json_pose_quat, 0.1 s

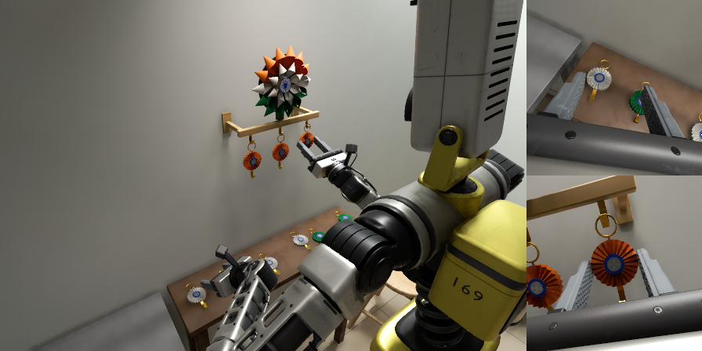R 484 -62 416, 94 0 33, 0 -100 0, 54. L 410 319 139, 79 22 -57, 26 -97 0, 68. Camera -160 530 801, 72 -47 -50, -55 -83 -1
{"right": {"position": [0.484, -0.062, 0.416], "rotation": [0.003, -0.579, 0.000, -0.816], "gripper": 0.054}, "left": {"position": [0.410, 0.319, 0.139], "rotation": [0.062, -0.879, -0.117, -0.458], "gripper": 0.068}}

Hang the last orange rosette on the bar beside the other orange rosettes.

{"right": {"position": [0.484, -0.062, 0.408], "rotation": [0.002, -0.579, 0.000, -0.815], "gripper": 0.050}, "left": {"rotation": [0.061, -0.879, -0.118, -0.458]}}
